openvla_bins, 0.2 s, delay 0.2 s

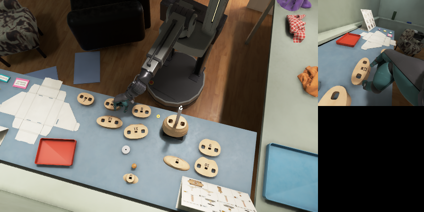R -251 25 1355, -11 74 66, -98 -21 7, 27, tips 15 16 122, 15 79 123, 6 36 86, -8 31 78, -18 32 70. Base. Camera 2178, 0 -34 -94

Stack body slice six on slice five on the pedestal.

109 111 157 128 128 127 75 128 128 128 128 128 128 128 128 128 128 128 128 128 128 128 128 128 128
